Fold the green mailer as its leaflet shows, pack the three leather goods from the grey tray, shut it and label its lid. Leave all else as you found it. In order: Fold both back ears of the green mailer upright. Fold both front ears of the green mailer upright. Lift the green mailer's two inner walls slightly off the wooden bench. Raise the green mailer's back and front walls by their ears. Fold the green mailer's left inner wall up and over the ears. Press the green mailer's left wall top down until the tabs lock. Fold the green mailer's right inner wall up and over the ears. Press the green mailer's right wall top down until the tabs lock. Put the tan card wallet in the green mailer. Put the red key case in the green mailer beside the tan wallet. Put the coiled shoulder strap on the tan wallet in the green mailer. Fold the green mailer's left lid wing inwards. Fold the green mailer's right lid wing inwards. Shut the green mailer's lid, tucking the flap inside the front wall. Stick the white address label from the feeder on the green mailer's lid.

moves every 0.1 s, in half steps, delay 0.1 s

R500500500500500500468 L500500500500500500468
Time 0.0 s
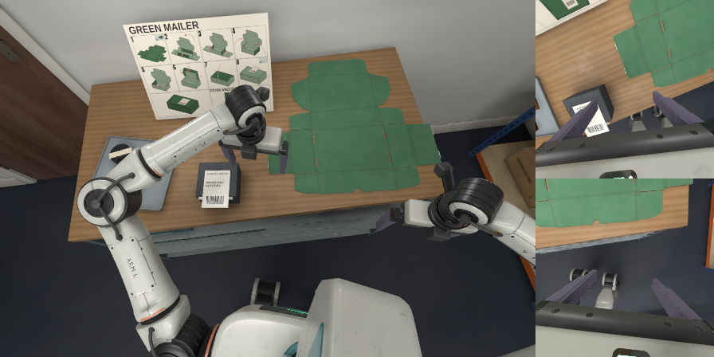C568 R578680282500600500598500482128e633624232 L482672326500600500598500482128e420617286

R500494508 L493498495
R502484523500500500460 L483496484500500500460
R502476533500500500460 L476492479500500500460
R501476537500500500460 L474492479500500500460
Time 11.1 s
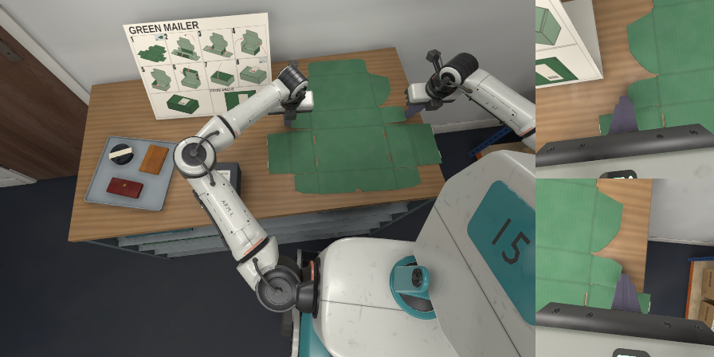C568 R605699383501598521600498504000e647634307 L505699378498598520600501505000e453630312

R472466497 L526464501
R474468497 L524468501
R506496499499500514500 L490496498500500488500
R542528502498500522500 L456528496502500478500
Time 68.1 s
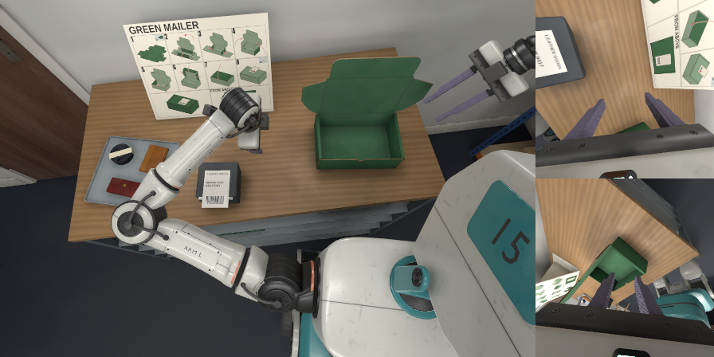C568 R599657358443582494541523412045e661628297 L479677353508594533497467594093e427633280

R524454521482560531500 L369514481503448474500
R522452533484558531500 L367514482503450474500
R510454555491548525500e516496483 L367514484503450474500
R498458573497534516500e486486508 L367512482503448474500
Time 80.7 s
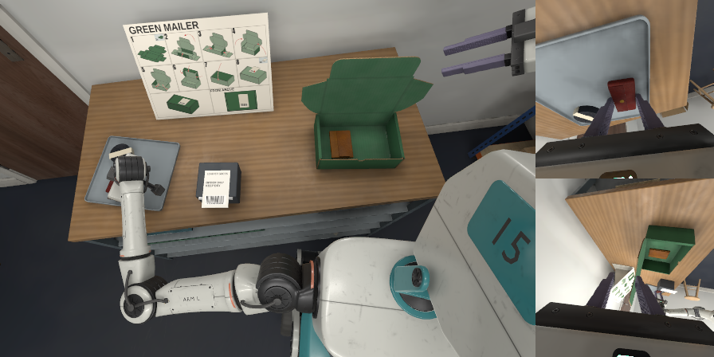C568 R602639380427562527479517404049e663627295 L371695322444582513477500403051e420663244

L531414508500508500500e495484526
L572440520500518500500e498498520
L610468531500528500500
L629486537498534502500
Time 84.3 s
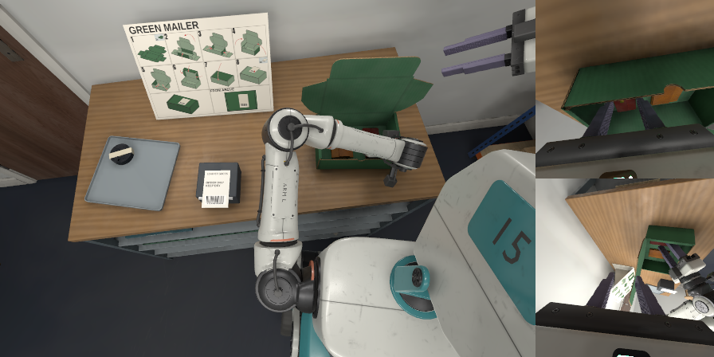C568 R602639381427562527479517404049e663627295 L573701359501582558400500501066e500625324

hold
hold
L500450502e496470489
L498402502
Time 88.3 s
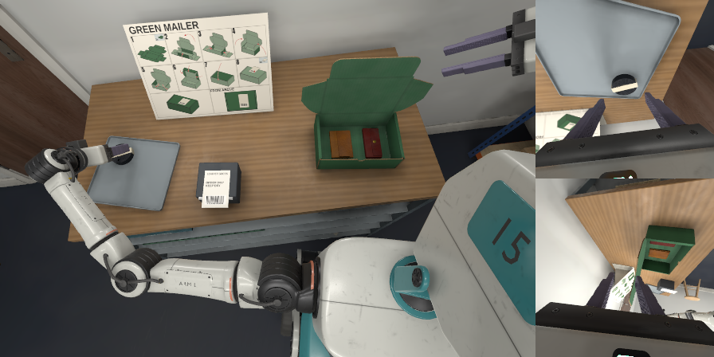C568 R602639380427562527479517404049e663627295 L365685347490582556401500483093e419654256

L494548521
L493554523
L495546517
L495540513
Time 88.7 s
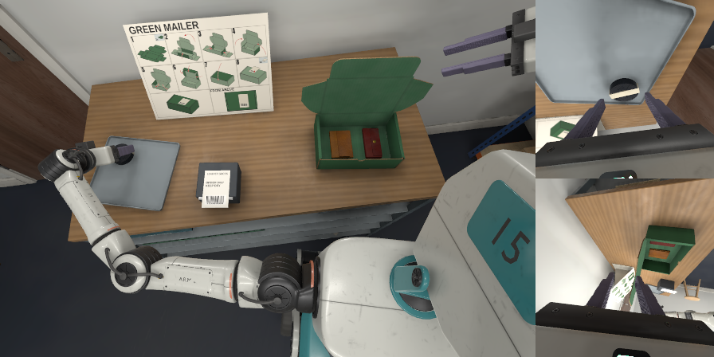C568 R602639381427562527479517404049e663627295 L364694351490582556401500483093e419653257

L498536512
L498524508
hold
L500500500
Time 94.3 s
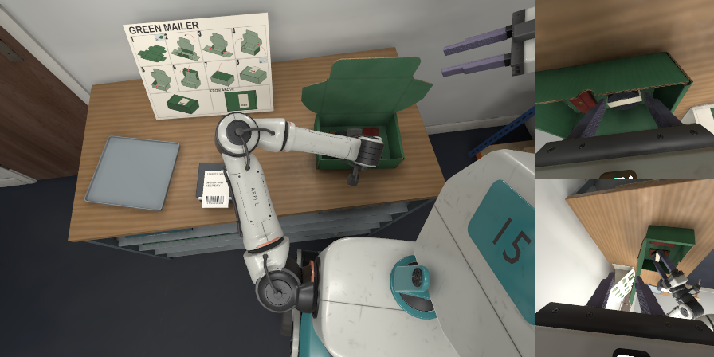C568 R602639380427562527479517404049e663627295 L548698359500582557400500501088e475622320

hold
L500500500
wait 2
R472522484496494501500 L500450500
R444546471492488500493 L500400500
R436552475490486500500 L494384501502508500500
R439550490488486500487 L481396504506518501494
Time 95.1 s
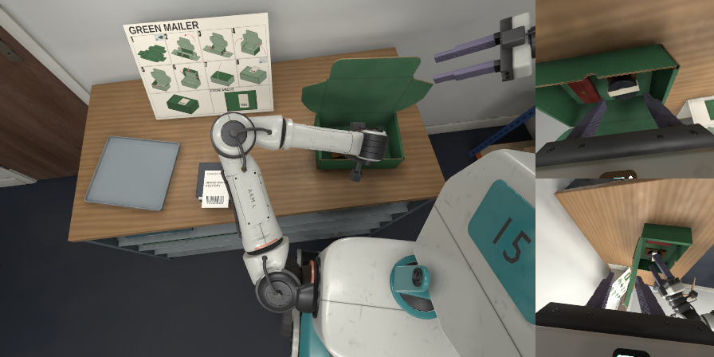C568 R596644378425563521483514402049e664629295 L548687359500582557400500501088e474617318

R439550498488486500500 L457428510510538500500e402498448
R439550500488486500491 L437462512516558499489e359538430
R439550500490486500500 L427478510519568498500e346572413
R443546499490488500470 L427482508518570499496e366584405
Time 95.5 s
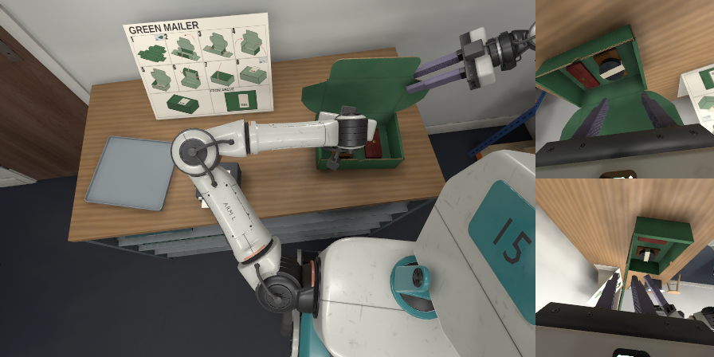C568 R581656376424564506495503400030e652634304 L537670361521576561406499534077e445622302

R468530498 L434482506518566499500e396580405
R490510500 L438484504516560499500e427566415
L440484505516556501495
L438484504516556501500
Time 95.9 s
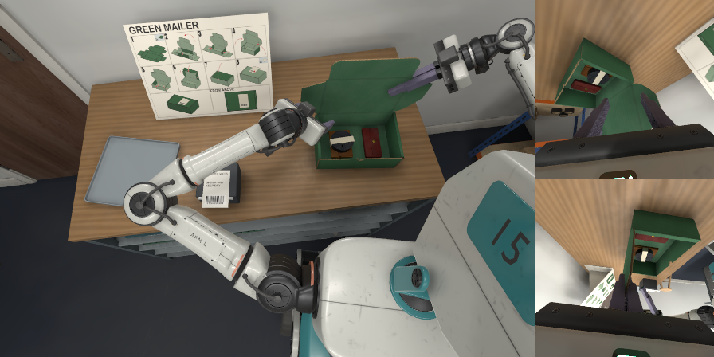C568 R575661376423564500500500400003e648636306 L523667362550568553432493573068e427637284

L438484506516558499497
L435482520516556499500
L435480540516552501500
L451480576510534500500
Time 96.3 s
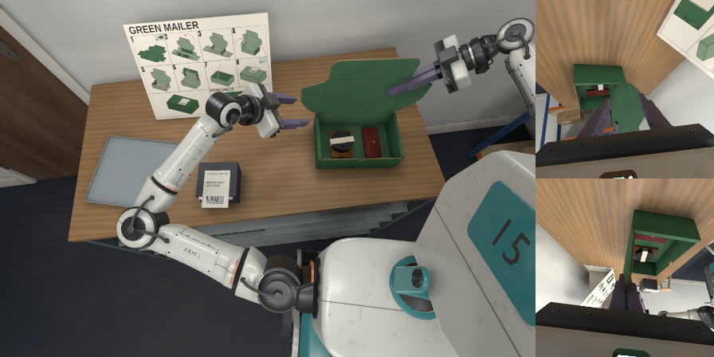C568 R575661376423564500500500400002e648636307 L509663366569562536467483593065e425641281

L472482605
L497490611506496501500e545476572
L518496597510488502500
L538500556508490502500
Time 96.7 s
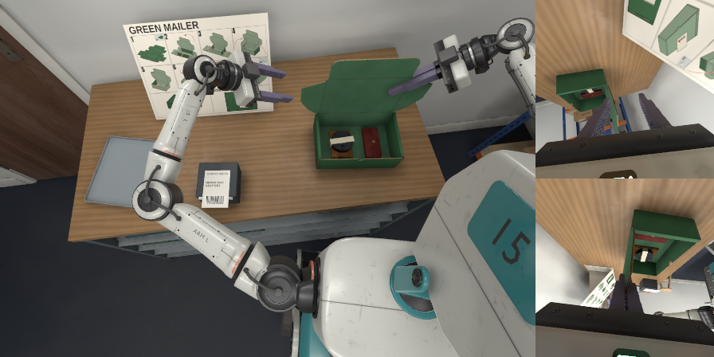C568 R575661376423564500500500400002e648636307 L504659384573560532476480595065e433638294

L551502512
L541502475
L525500456
L515500452498502502500
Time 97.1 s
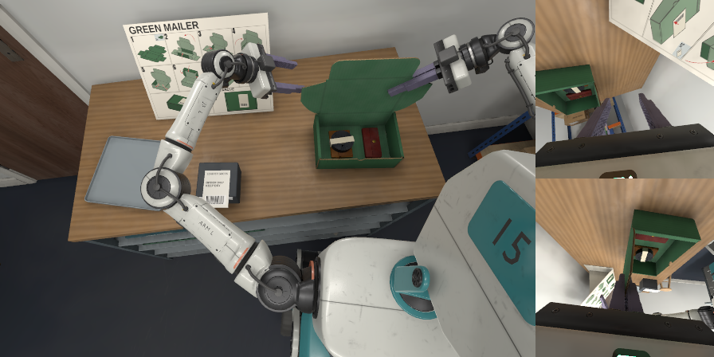C568 R575661376423564500500500400002e648635307 L513659389572560536472477593065e435637297

L521500453496506501500
L531502457494508499500
L536504460490510498500
R499506504 L545504466488514500500
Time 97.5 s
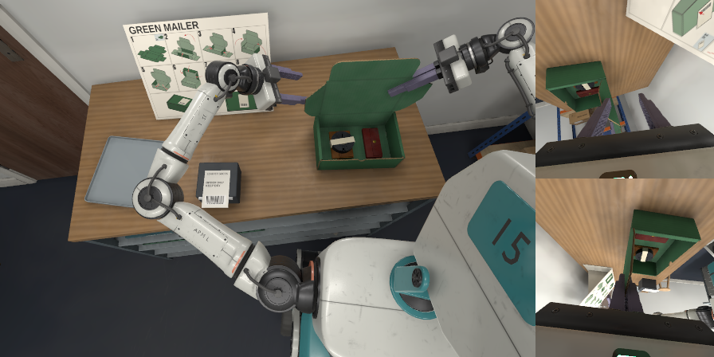C568 R575661376423564499501500400003e648636307 L516660379572561533475478594065e432638293

L550504473488516500497
L549504479486516499500e525484529
L550504483486514499486
L554504492488514500500
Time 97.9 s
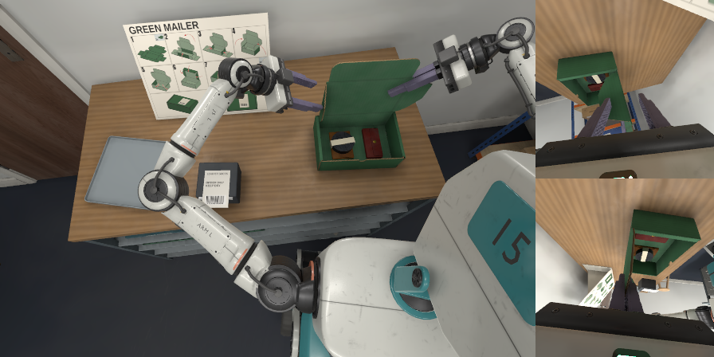C568 R575661376423564499501500400003e648636307 L527661372575563519486488598065e438635299

L557504501488514500468
L549506508488514500500
L546506507490514498482
L533504510494510499500
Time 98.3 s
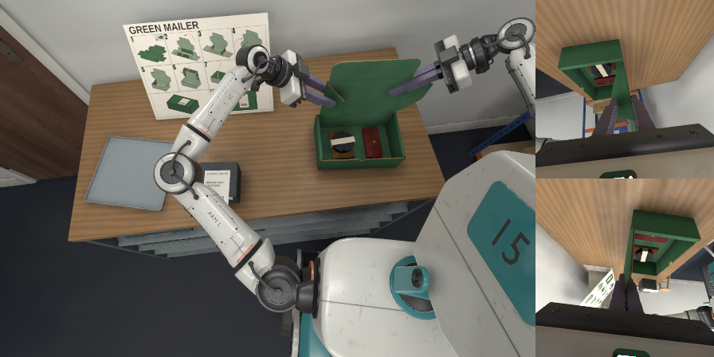C568 R575661376423564499501500400003e648636307 L537661372576564505496497600024e447634308

L522504510494506501491
L512502511498504502500
L511502508500502500495
R495506503500502500500 L509502508
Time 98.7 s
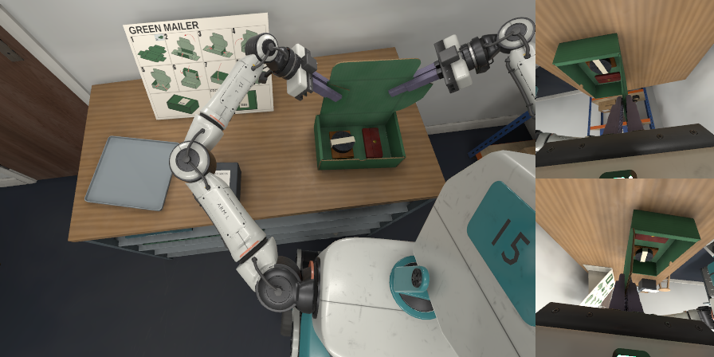C568 R575661376423564500500500400003e648636307 L540661375576565500500500600008e451633312

L509502508
hold
hold
hold
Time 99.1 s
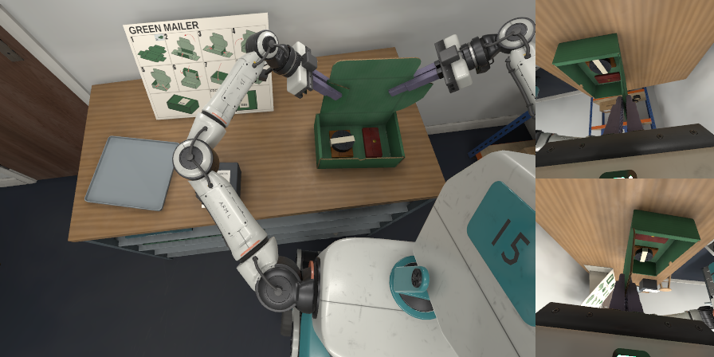C568 R575661376423564500500500400003e648636307 L540661376576565499501500600008e452634312

R496506501500500500537
hold
hold
hold
R500500500
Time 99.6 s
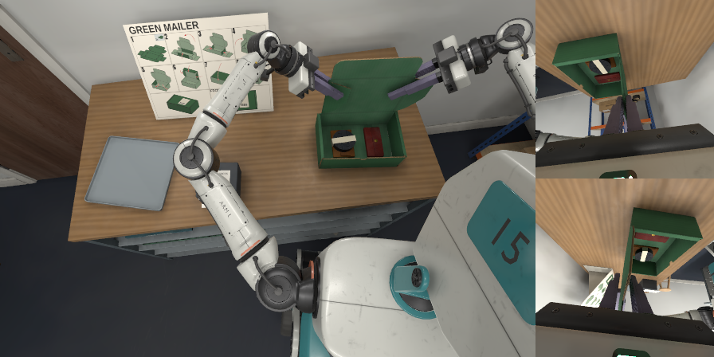C568 R575662376423564500500500400034e648636307 L541661376576565500501500600008e452633313

hold
R526498501502504500511
R571498503506508499500
R605496506510510500511
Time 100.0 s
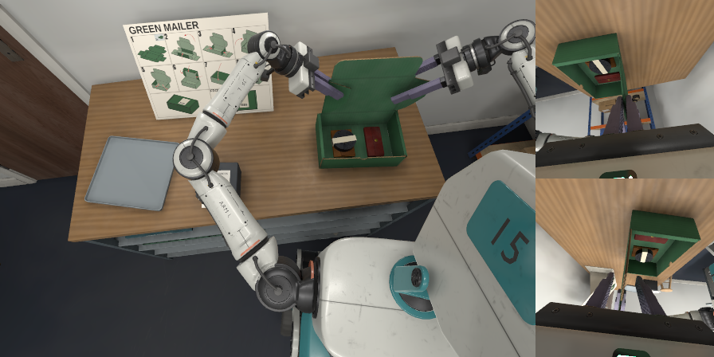C568 R582662377424565504497502400051e653636304 L541661376576565500500500600008e452633312

R613494506510510500500
R611494515514516501503
R605492535520522502500
R579492556522526500500
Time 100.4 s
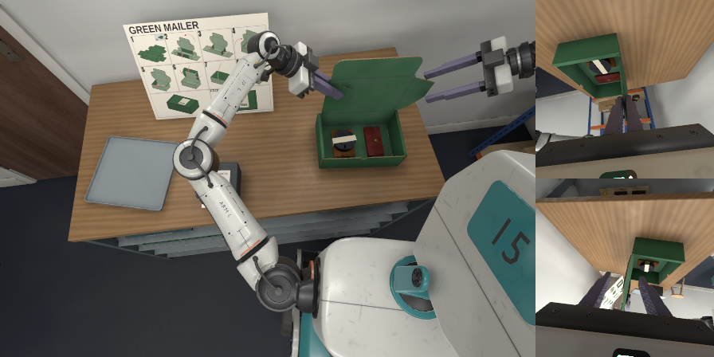C568 R606660380425563521484513402065e667638295 L541661376576564500500500600008e452634312

R533494574520526500500e507496493
R488498561515518499500
R459500525506508499500
R453500489
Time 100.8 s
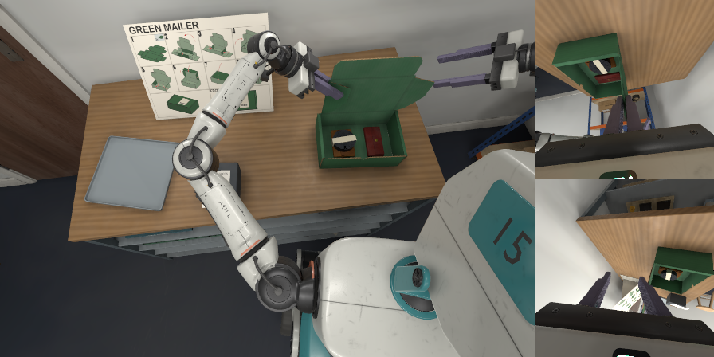C568 R608659391429560536472524407065e667638295 L541661376576564500500500600008e452633312

R468500463
R483500450
R482500448496496501500
R474502454494492501500
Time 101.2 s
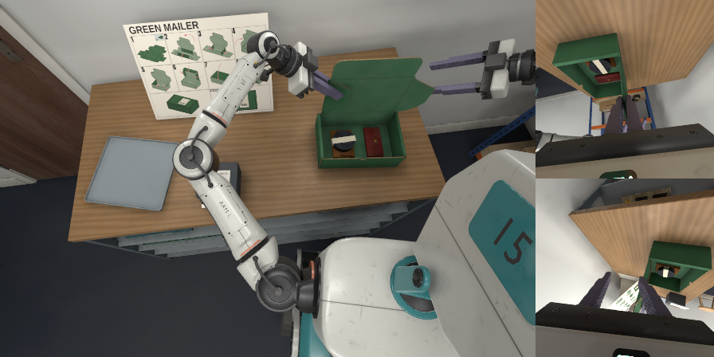C568 R601659382429560536472523407064e673638289 L541661375576564499501500600008e452633313

R469502459492488500500
R462504462490486500500
R455502467488486500500
R452502472486486499497
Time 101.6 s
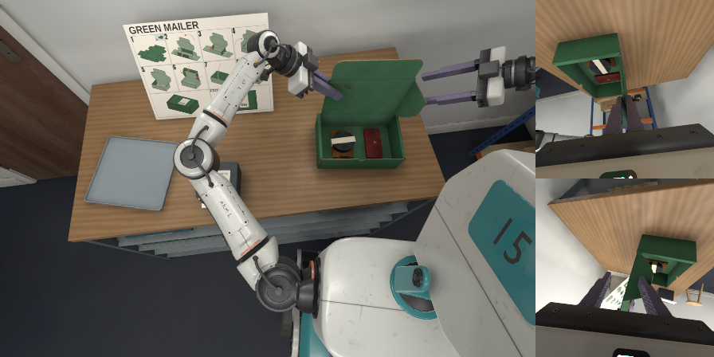C568 R595660375427562528479518404064e673638289 L541661375576565498503500600008e453633313

R453504479485484501500
R450504486487484502486
R446506496488486500500
R446504504488486500479
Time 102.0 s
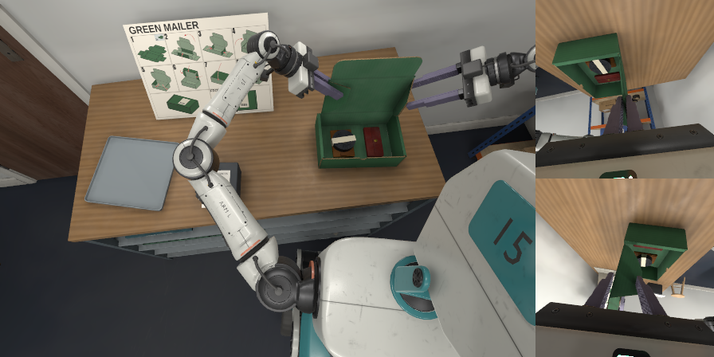C568 R585661371424564513490509401050e667637295 L541661376576565499501500600008e452633312

R450506507490486500500
R458506506492488500490
R471504511494492501484
R482502511496496499483
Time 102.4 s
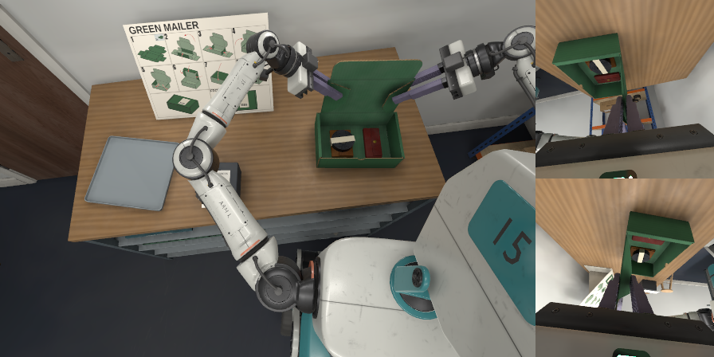C568 R577661373423564502498501400018e655637303 L540661375576565499502500600008e452633313

R490502508498498500500
R493502507500498500495
R493502507500498500495
R493502505
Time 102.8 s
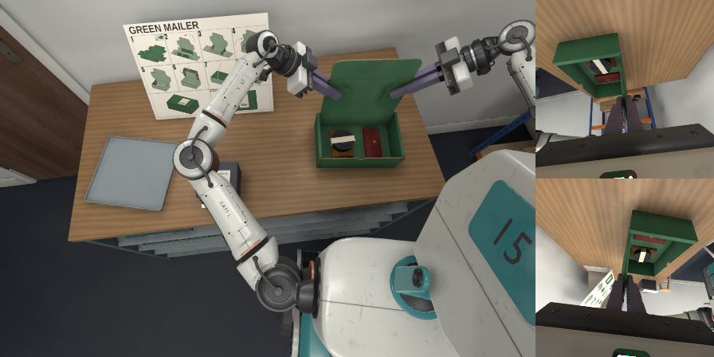C568 R576661375424564500501500400009e649636306 L540661376576564499501500600008e452633312

L506502501500498500500
hold
hold
L506502501500498500522
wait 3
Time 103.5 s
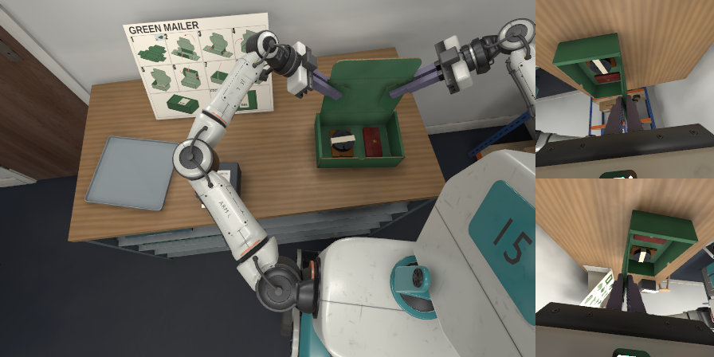C568 R575661376424564499501500400009e649636306 L540662376576564499501500600016e452633312

hold
hold
L479480502504494499503
L444450505510486500500
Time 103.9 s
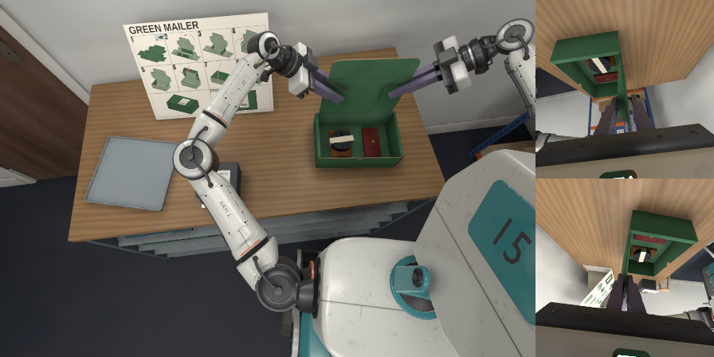C568 R575661376423564500501500400009e649636307 L539660376576564501499499600034e451633311

L424426514517480505510
L431414531524476513500
L449412551528474524516
L464412568528474534500e541426500
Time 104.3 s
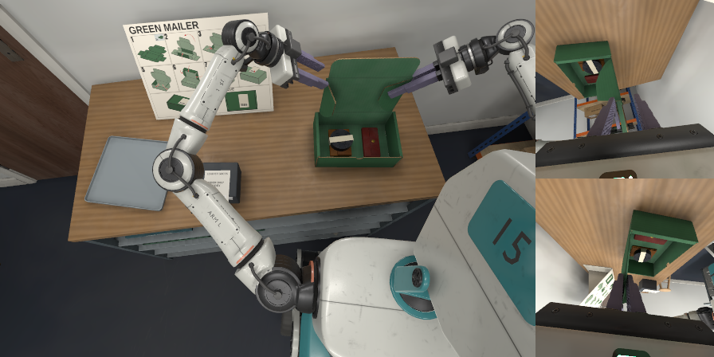C568 R575661376423564500500501400008e649636306 L526645381571567522485484598053e445628305

Re498494500 L502424565526476536505e563420510
L552446549522482533500
L590470528517488528500
L613486514510492522500
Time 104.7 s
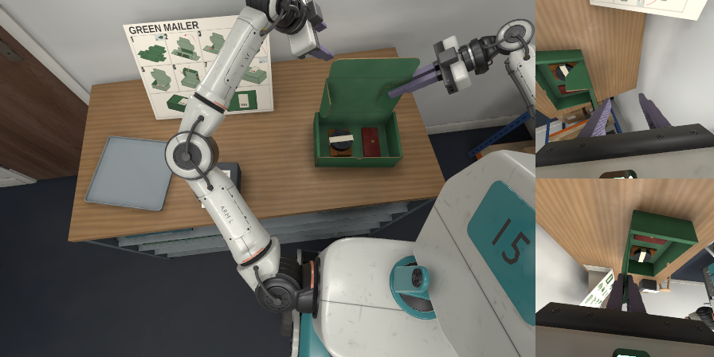C568 R575661376423564500500500400008e649636306 L534630393546576545477461589065e462610308

L619494505506494520500
L616498498507496518500
L606502490506498513500
L591504483502500509500
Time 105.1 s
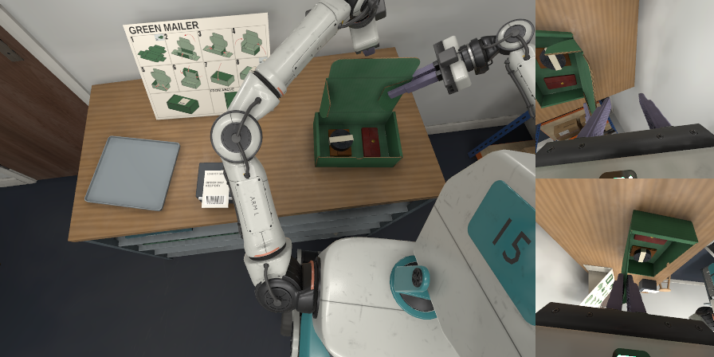C568 R575661376423564500500500400008e649636306 L558630392534580550480455587065e484603311

L562502473499502506500e550482493
L530498461495502503500e514482489
L509500451490504500500e490490490
L504508446486506499500
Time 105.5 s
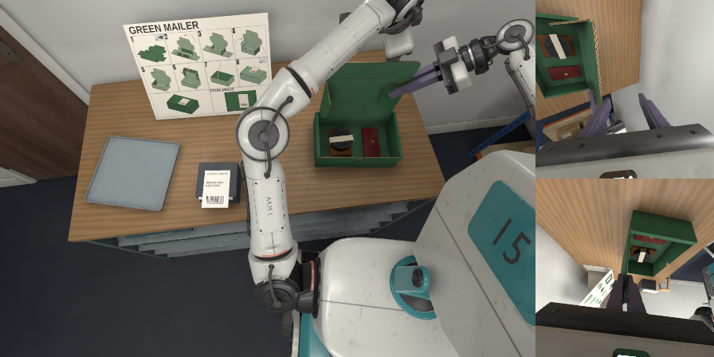C568 R575661375424565499502500400009e649636306 L567630384533582546483457589064e489600310

L504518448482508499500
L505528452476510497500
L504540458472512499500
L507550465469512500500
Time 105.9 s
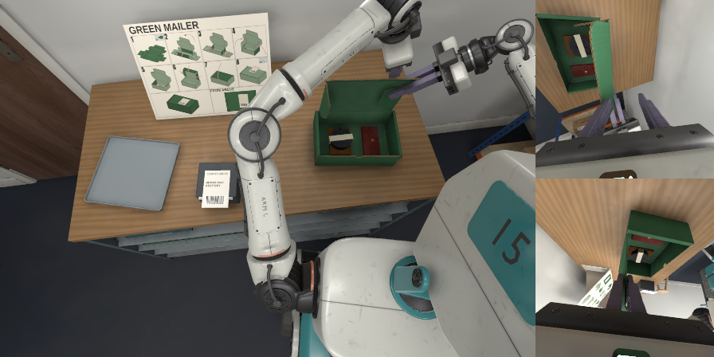C568 R575662375424565499503501400009e649636306 L567635375536588532488470595063e487602311

L507556477471512501500
L504556489474510499500
L504552499476508499500
L503544505482508501500
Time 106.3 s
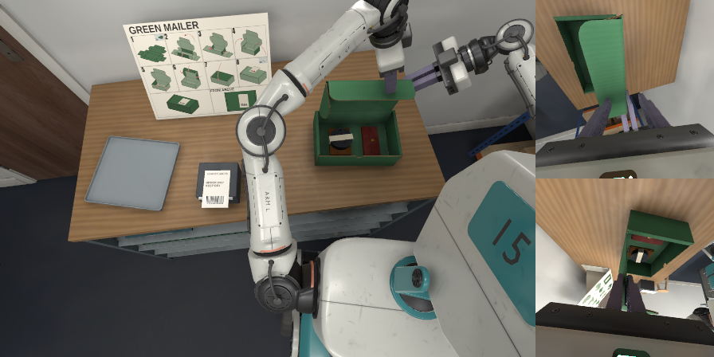C568 R575662375424565499502501400009e649636306 L568645373537592513495488599064e491608316

R501500506498504502521 L504532501488506500478
R501500506 L502520488
R521484506502508500526 L501512484
R555454509510516500500 L500508490
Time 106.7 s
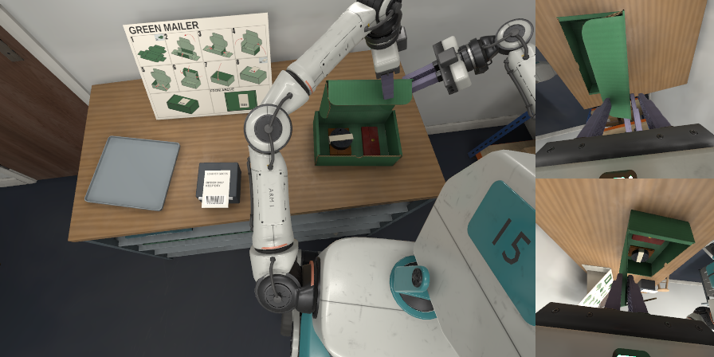C568 R576661376424565500500501400034e650635306 L568649371538592507497493600060e491611317

R580444499513518494517
R583460481510514481500
R565500460501504464521
R542540439491496449500
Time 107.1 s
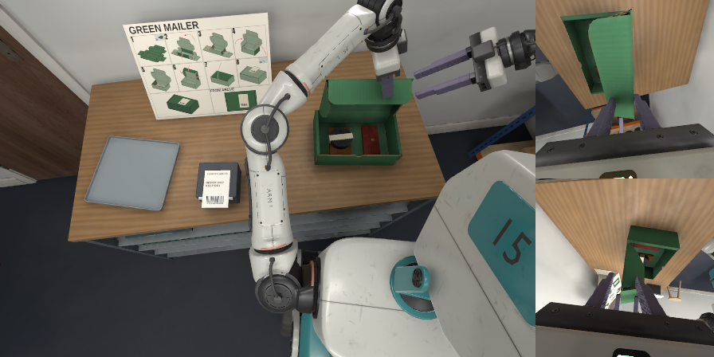C568 R593654371434574512492508401071e661628297 L568649371538592507497493600044e491610317

R527568432487492442518
R519580432486490444500e487470495
R504584450490492459500e485484503
R485588475494496478500
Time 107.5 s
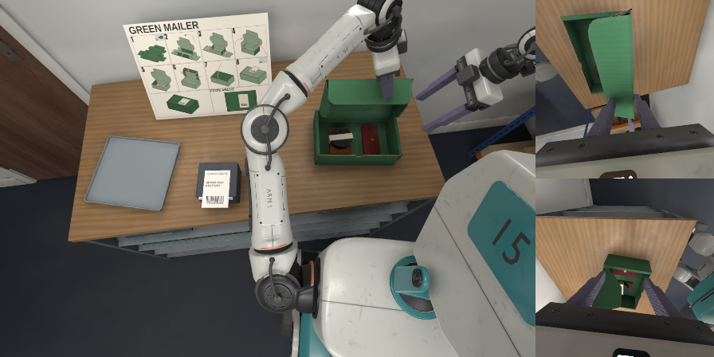C568 R596670358466594501499501400089e659623296 L568649370538592507497494600043e491611317

R479570492
R488534500
hold
hold
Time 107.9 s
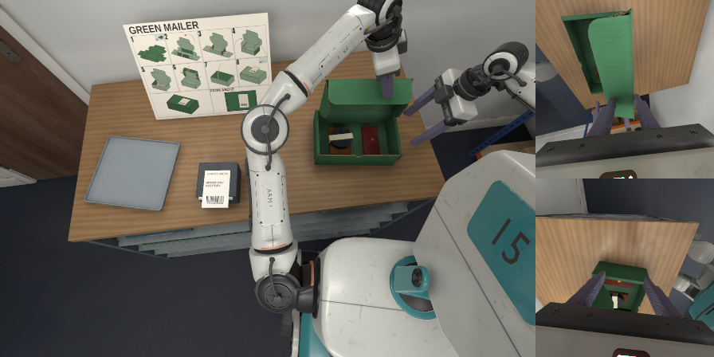C568 R593679357469595500500500400089e659625297 L568649371538592507497494600043e491611317

hold
R485520505500502500500
R472538509500506500500
R477544506
R491538502 L500506502502500500496
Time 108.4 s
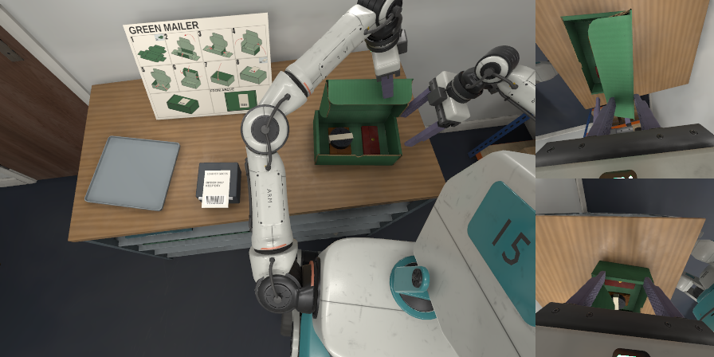C568 R590683358469595500498500400089e657627299 L568649371538592507497494600043e491611317

R500524502 L494508497508500502500
L490510488514500501500
R502520500 L489518473520496502500
L490528459522490502510e433476467
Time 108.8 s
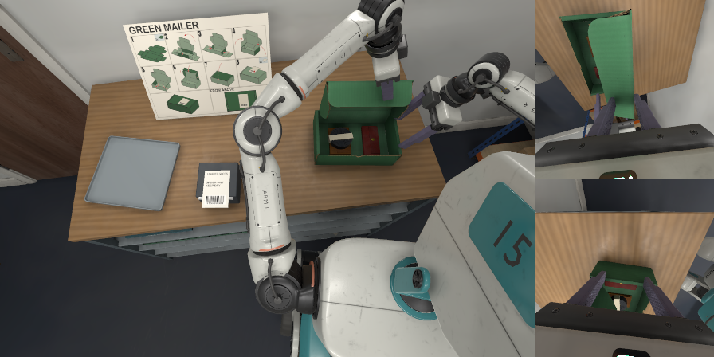C568 R589686358468595501497500400089e658628299 L568650368538591514497486599041e482609315

L491538453522490502500
L491544453520490502504
L492552458522490502500
L495552462524490501494
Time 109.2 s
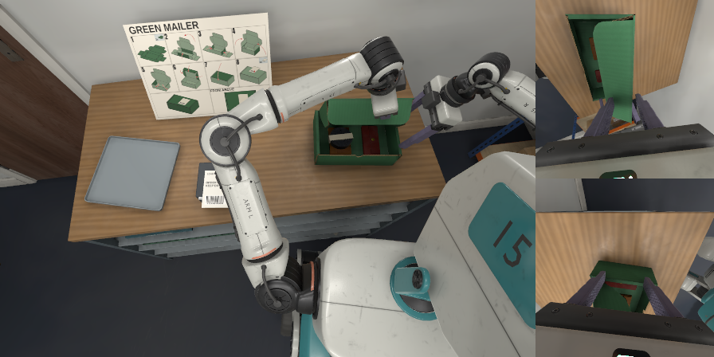C568 R589686358468595501497500400089e658628299 L566657357536587533489469594051e471604308

L495554471520492500500
L496554479516492501500
L494552487514494503500
L496548491512494500504
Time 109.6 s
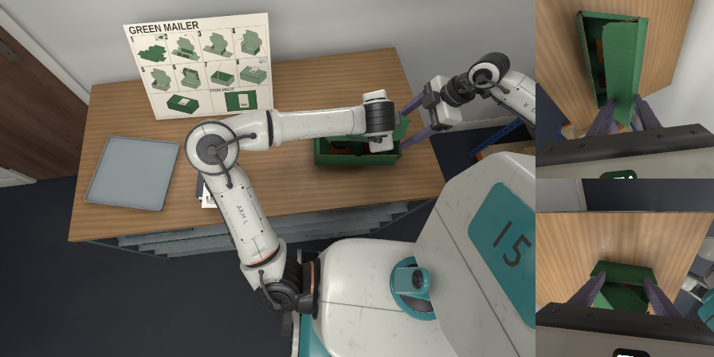C568 R589686358468595501497500400089e658628299 L566667350534581548484454587048e470601305

L497544495508496500500e513492498
L497538495506496501504e514494501
L496536497506496501500e513500507
L499534494e513502509
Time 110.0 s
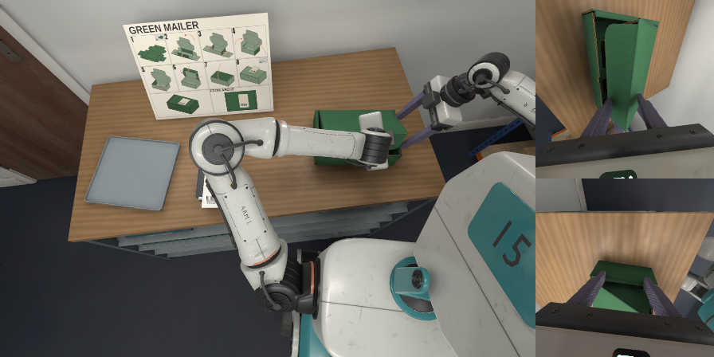C568 R589686358468595501497500400089e658628299 L565675348533577555481448583058e472600305

L512518480498500500500
L523504464492502500500
L521506457485506501500
L507520465480508500503
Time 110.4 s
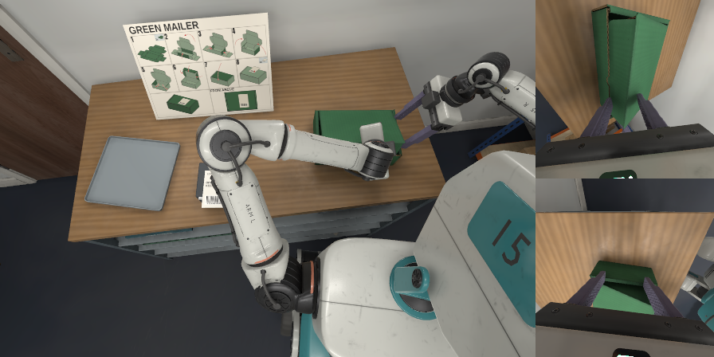C568 R589686358468595501497500400089e658628299 L567677343533577554481449584057e475599305

L499530475476510499500
L497534483473510501500
L498528489473510501500
L498522491474510499500
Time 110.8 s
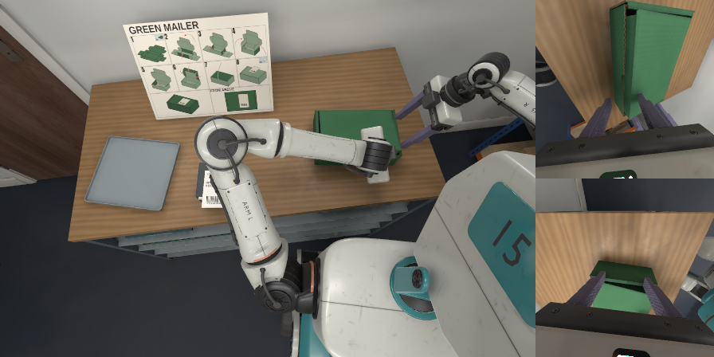C568 R589686358468595501497500400089e658628299 L568683337535586536489465593061e471605309

L497518495478510500500
L498516500482508501500
hold
L500504502496500501500
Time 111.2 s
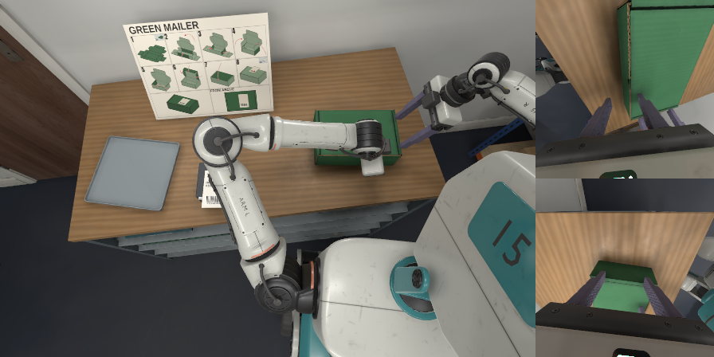C568 R589686358468595501497500400089e658628299 L567686335537590521495479598061e469610312

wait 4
L499502504
hold
hold
hold
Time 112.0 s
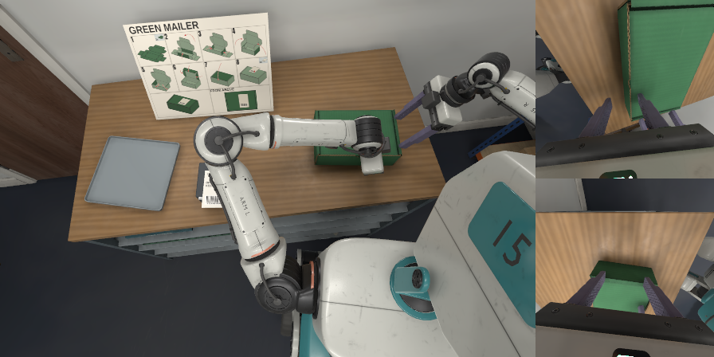C568 R589686358468595501497500400089e658628299 L567687335537591520495481598060e469611312

R502484500 L496460501498498498500e489484484
R502450500501500496473 L482424497495494495497
R501424504505500493500 L447432480488482488500
R503424505509502487460 L409464464480470478494
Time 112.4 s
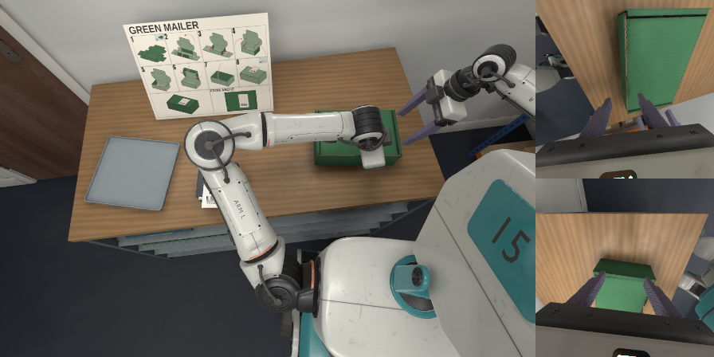C568 R590677358470596502497501400089e656624299 L562675334540590518488485598060e461609306

R504436509511502484460 L390484460473462472500
R506446509513502484460 L384492457471462472500e368576405
R507452507513504484460 L384496457470462474500e381590389
R507456507511504484460e478460490 L386498458471462472495e402606377
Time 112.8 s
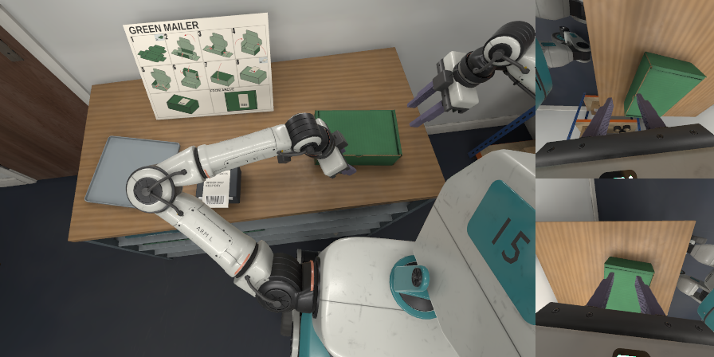C568 R591665360480598510496509401049e652617298 L540672327552584515463507593054e438620293

R503474505506502489460 L384496459471460472500
R502492502503500496463 L384494459470460474497
L386496460468462474500
R500500500 L384496459468462474500
